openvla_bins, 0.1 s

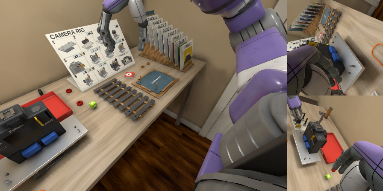R -45 -125 303, 0 73 68, -100 1 -1, 59, tips 15 9 124, 21 84 125, 4 84 125, -13 84 121. L -384 194 224, -40 38 83, -65 52 -56, 13, tips 15 -33 124, 23 -61 126, 6 -61 125, -10 -40 66. Base. Head -50 43. Camera 434, 0 -73 -68

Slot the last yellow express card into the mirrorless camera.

128 128 128 128 128 128 156 128 128 128 128 128 128 128 128 128 128 128 128 120 139 134 128 128 128 36 128 128 128 128 128 128 128 128 128 128 128 128 128 128 128 128 128
